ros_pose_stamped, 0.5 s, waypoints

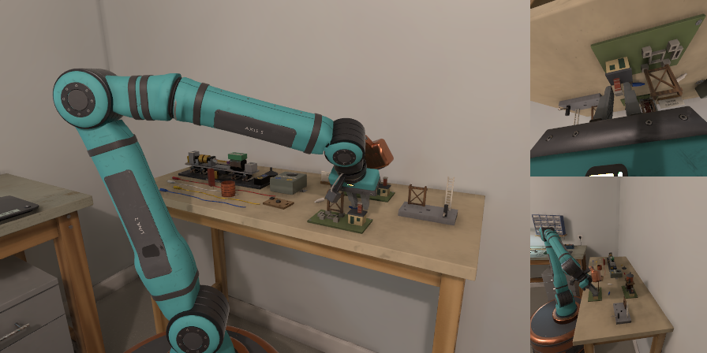R 430 -233 61, 56 12 -82, -22 98 0, 19. Camera -340 -675 396, 67 69 -28, 71 -70 -3
pose: {position: {x: 0.4303, y: -0.2325, z: 0.0613}, orientation: {x: -0.105, y: 0.948, z: 0.033, w: 0.298}}
gripper: {position: 0.0189}

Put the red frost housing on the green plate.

pose: {position: {x: 0.4073, y: -0.2036, z: 0.0932}, orientation: {x: -0.104, y: 0.950, z: 0.033, w: 0.293}}
